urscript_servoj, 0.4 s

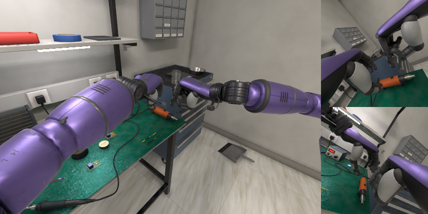R joints -11 86 34 135 31 -52 71, 780 -559 109, 57 3 -82, 81 -13 57, 0, tips 37 78 140, 30 83 218, 11 76 130, -17 70 116, -39 68 105. L joints 112 -17 -92 51 83 -22 11, 877 -511 114, 26 -46 -85, -34 77 -53, 70, tips 27 -34 217, 37 -130 219, 7 -130 219, -22 -131 213, -48 -135 191. Torso joints 160. Camera 356 58 502, 56 -67 -49, -75 -66 4
servoj([-0.1949, 1.4930, 0.5876, 2.3494, 0.5371, -0.9040, 1.2429]) # right
rq_move(255) # right
set_thumb([0.037, 0.078, 0.140]) # right
set_index([0.030, 0.083, 0.218]) # right
set_middle([0.011, 0.076, 0.130]) # right
set_ring([-0.017, 0.070, 0.116]) # right
set_little([-0.039, 0.068, 0.105]) # right
servoj([1.9513, -0.3001, -1.6042, 0.8966, 1.4548, -0.3777, 0.1852]) # left
rq_move(148) # left
set_thumb([0.027, -0.034, 0.217]) # left
set_index([0.037, -0.130, 0.219]) # left
set_middle([0.007, -0.130, 0.219]) # left
set_ring([-0.022, -0.131, 0.213]) # left
set_little([-0.048, -0.135, 0.191]) # left
set_torso([0.160])

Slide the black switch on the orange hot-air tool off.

servoj([-0.2045, 1.5071, 0.5694, 2.3484, 0.5041, -0.8956, 1.2781]) # right
set_ring([-0.018, 0.070, 0.116]) # right
set_little([-0.038, 0.068, 0.105]) # right
servoj([1.8841, -0.3417, -1.6253, 0.8261, 1.4670, -0.3350, 0.1224]) # left
rq_move(167) # left
set_thumb([0.027, -0.040, 0.217]) # left
set_index([0.036, -0.123, 0.219]) # left
set_middle([0.007, -0.123, 0.219]) # left
set_ring([-0.022, -0.122, 0.213]) # left
set_little([-0.048, -0.128, 0.191]) # left
